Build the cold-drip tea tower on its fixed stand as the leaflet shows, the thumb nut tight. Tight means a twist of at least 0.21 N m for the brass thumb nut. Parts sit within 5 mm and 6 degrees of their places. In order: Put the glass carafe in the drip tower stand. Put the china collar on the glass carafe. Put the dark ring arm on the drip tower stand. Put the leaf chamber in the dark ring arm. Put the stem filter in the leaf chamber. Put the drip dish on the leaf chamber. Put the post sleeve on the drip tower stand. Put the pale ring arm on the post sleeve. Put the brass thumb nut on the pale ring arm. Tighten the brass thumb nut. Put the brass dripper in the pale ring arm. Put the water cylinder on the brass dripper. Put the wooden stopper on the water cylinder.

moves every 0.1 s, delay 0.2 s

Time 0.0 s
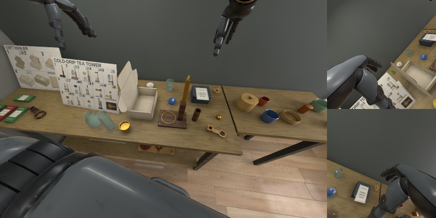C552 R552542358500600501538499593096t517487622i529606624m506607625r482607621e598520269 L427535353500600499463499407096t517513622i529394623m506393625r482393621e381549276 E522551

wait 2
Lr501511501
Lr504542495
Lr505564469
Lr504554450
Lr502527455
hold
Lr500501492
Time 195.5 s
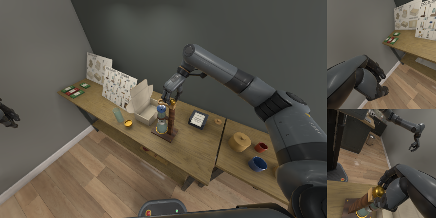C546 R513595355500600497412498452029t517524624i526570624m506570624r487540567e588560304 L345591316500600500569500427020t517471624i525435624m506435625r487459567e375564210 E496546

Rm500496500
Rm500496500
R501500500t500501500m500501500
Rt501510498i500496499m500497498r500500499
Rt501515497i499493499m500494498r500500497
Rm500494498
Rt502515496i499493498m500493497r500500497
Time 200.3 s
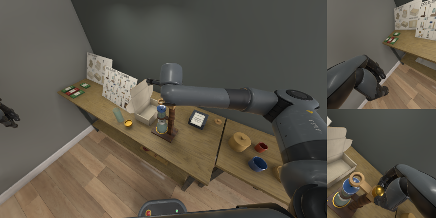C546 R514595355500600498542502591022t517526623i525567624m506562624r486543556e590557304 L345590316500600500569500427020t517471624i525435624m506435625r487459567e375564210 E496546

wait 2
R498500502500498500500t503517496i499493499m500494498
R496500504499496500500t500502500i500499500m500499500
R496500504499490501500t500499500i500501500m500501500
R497500503500482501500t500499500i500502500m500502500
R497500502500469501500t501500500i500503500m500502500 L498501501
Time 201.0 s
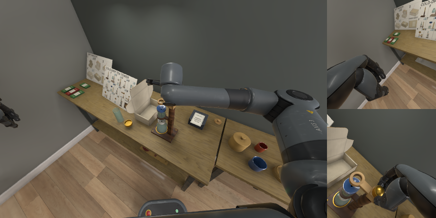C546 R514595355500600498539502592023t517525624i525567624m506562624r486543556e590557304 L345590316500600500569500427020t517471624i525435624m506435625r487459567e374564211 E496546

R498500500500459501500t501499500i500503500m500502500
R500500499500454502500t501495499i501508500m500510500r500499503e529493478
R502499499500453502500i501506500m500512500r500499505 L502499500
R502499500500453503500i500503500m500509500r500499505
R501500501500453503500t499500500m500503500r500499505
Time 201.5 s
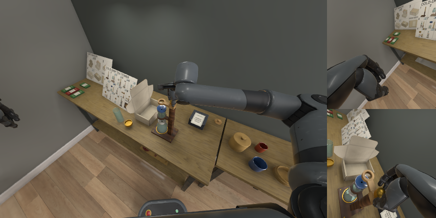C546 R513595355500600497478503597032t517521624i526571624m506567624r486543556e602556295 L345591316500600500569500427020t517471624i525435624m506435625r487459567e375564210 E496546

R501500501501453502500t500501500m500499500r500499505
R501499500501453502500r500499505
R500499500500452502500
R500499500499452502500
R500500500499452502500
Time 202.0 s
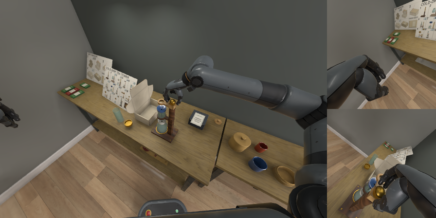C546 R514595355500600498410501543040t517518623i526574624m506575624r487541565e605554292 L345591316500600500569500427020t517471624i525435624m506435625r487459567e375564210 E496546

R499500500500454502500
R499499499500464501500
R500499498499476500500
R500499499499488500500
R500500499500496500500
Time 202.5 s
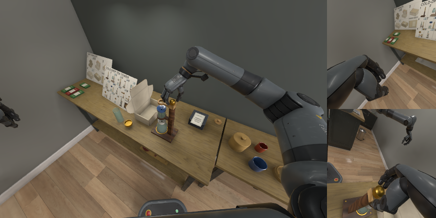C546 R514595355499600498408498462040t517518623i526574624m506575624r487541566e591559302 L345591316500600500569500427020t517471624i525435624m506435625r487459567e375564210 E496546

R501500499
R501500500
Rt500502500i500498500m500498500
Rt500504500i500496500m500495500
hold
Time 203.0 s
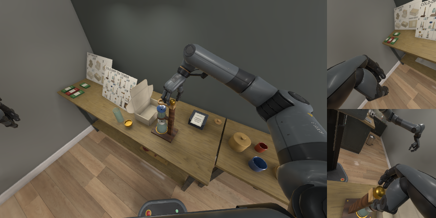C546 R514595355499600497412498452040t517518623i526574624m506575624r487541566e588559304 L345591316500600500569500427020t517471624i525435624m506435625r487459567e375564210 E496546

R500500500t500504500i500496500m500495500
Rt500503500i500496500m500495500
Rt500503500
Rt500503500i500496500m500495500
Rt500503500i500501500m500495500
